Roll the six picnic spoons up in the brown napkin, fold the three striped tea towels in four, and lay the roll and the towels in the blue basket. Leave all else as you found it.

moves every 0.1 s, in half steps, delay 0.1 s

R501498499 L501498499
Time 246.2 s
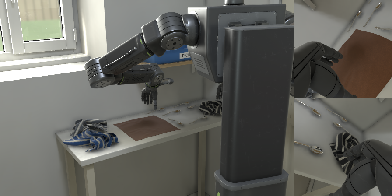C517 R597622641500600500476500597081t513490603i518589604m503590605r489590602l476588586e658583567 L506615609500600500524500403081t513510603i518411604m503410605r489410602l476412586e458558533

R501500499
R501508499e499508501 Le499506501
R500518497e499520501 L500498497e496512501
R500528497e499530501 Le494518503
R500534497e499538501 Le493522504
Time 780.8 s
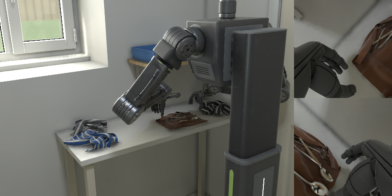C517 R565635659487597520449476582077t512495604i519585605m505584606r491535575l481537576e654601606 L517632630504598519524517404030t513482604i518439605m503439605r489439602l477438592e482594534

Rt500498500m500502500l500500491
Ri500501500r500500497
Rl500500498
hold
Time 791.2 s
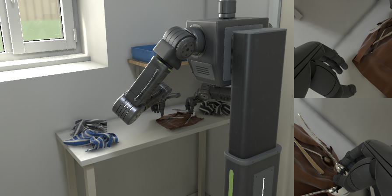C517 R558645667490597522461476589000t514532604i519545604m505542605r491536547l482535543e641606606 L517632630504598519524517404030t513482604i518439605m503439605r489439602l477438592e482594534

hold
hold
hold
R496500498501496499500
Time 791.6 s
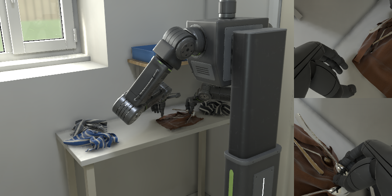C517 R558645667490597522461476589000t514532604i519545604m505542605r491536547l482535543e642605607 L517632630504598519524517404030t513482604i518439605m503439605r489439602l477438592e482594534

R490500498503494497500
R486500500504492496500
R484498501504492496500
R484498501503492494500
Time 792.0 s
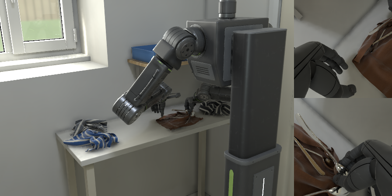C517 R557645667491597523458475587000t514532604i519545604m505542605r491536547l482535543e641605608 L517632630504598519524517404030t513482604i518439605m503439605r489439602l477438592e482594534

R484500501503492494500
R484500498504492496500
R484500498504492496500
R484502498504492496500
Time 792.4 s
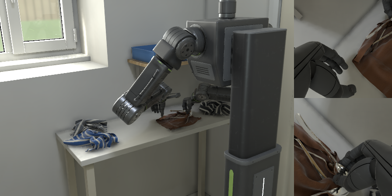C517 R554645668493597525453475585000t514532604i519545604m505542605r491536547l482535543e639606609 L517632630504598519524517404030t513482604i518439605m503439605r489439602l477438592e482594534

R486504500503492494500
R486506500503494494500
R487504498503494494500
R486506497503494494500
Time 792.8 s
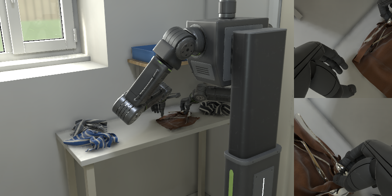C517 R551646668495596527448475582000t514532604i519545604m505542605r491536547l482535543e636606611 L517632630504598519524517404030t513482604i518439605m503439605r489439602l477438592e482594534

R487506495504494496500
R492504497
R496500498501498499500
hold
